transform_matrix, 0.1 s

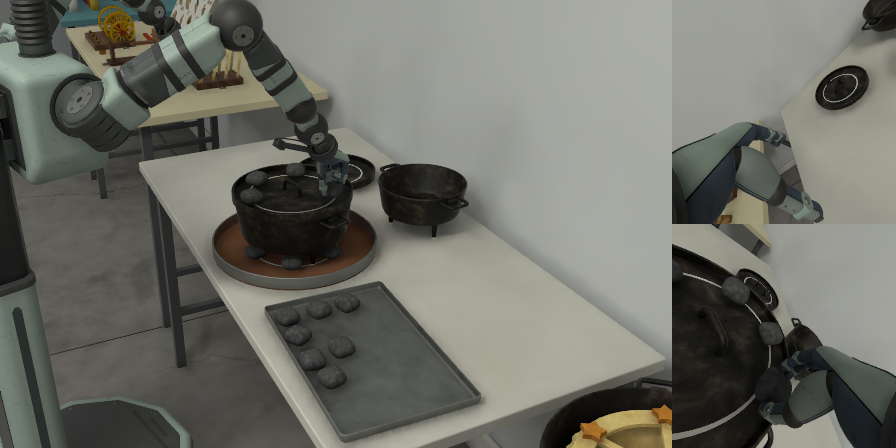R 561 -272 926, 0 0 -100, 94 33 0, 39, tips 13 14 104, 20 66 105, 5 66 105, -8 36 47. L 571 323 1051, 1 0 -100, -100 0 -1, 81, tips 12 10 103, 20 -88 105, 5 -90 106, -9 -34 55. Base. Camera -461 -1524 1675, 57 68 -46, 77 -64 0
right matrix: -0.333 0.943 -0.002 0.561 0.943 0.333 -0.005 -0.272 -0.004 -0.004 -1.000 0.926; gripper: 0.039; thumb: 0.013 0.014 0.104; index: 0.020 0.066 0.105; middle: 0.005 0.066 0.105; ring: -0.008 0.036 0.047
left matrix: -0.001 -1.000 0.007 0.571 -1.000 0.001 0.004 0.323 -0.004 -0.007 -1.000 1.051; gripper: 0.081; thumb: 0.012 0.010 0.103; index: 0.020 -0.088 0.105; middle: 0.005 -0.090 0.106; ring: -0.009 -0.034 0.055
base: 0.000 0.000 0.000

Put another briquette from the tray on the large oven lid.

right matrix: -0.344 0.939 0.003 0.563 0.939 0.344 -0.002 -0.269 -0.003 0.002 -1.000 0.907; gripper: 0.023; thumb: 0.014 0.034 0.100; index: 0.019 0.056 0.104; middle: 0.005 0.056 0.103
left matrix: -0.001 -1.000 0.008 0.571 -1.000 0.002 0.004 0.323 -0.004 -0.008 -1.000 1.051; index: 0.021 -0.089 0.105; middle: 0.005 -0.089 0.105
